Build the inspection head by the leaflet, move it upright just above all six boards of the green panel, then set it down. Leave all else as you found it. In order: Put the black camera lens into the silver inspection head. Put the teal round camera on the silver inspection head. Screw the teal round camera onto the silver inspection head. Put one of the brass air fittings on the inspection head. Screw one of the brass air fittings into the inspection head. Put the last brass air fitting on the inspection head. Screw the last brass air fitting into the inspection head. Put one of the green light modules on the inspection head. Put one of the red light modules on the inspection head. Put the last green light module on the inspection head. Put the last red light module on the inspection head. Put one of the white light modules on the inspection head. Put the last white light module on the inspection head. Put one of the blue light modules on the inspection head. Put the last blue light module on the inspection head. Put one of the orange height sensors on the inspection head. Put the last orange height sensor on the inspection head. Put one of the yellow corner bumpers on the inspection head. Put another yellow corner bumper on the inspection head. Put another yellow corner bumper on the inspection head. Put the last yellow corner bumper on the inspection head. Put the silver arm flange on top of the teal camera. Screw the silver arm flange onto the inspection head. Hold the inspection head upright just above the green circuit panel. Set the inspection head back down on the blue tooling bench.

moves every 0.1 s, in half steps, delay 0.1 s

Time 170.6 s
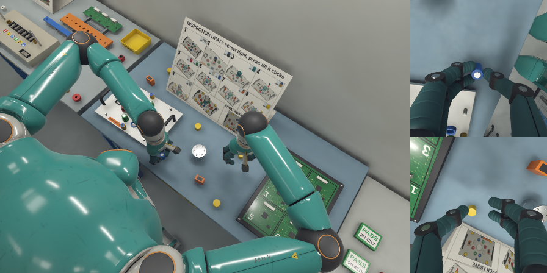C564 R530698326500600500400500501030t500476645i512523647m488523647e559642258 L465716337500600499453500412010t500514646i512487648m488487648e413642389

L498476502500488500500t500478488i500516492m500516492
L491450505502474500500t500480490
L474438512502456500500t500480490m500516493
L457444517500440500500
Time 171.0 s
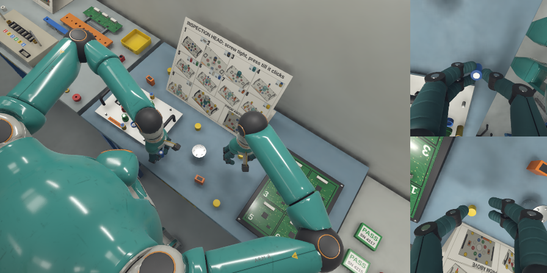C564 R530698326500600500400500501030t500476645i512523647m488523647e559642258 L464711337501600500462500408006t500512645i512489646m488489646e412639390

L443466525500432500500e436470518
L436486530500428500500
L437498536500428500500
L444504541500428500500
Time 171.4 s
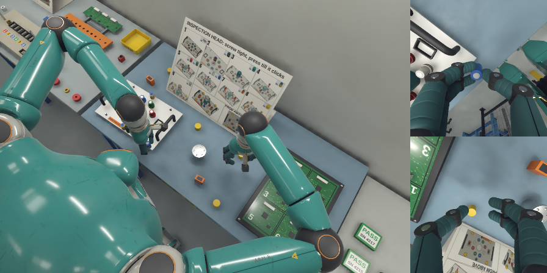C564 R530698326500600500400500501030t500476645i512523647m488523647e559642258 L452703342501600501511501401006t500512645i512489646m488489646e399633393

L451506552500428500500
L459504562500428500500
L465506575500430500500
L470510582500436500500
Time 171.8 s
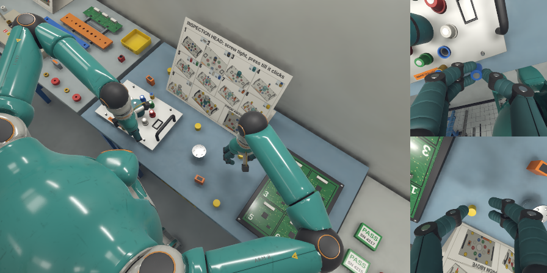C564 R530698326500600500400500501030t500476645i512523647m488523647e559642257 L441703354501600501561500421006t500512645i512489646m488489646e380632394

L478520567500458500500e447494491
L486526544500482500500
L494516521500494500500
hold
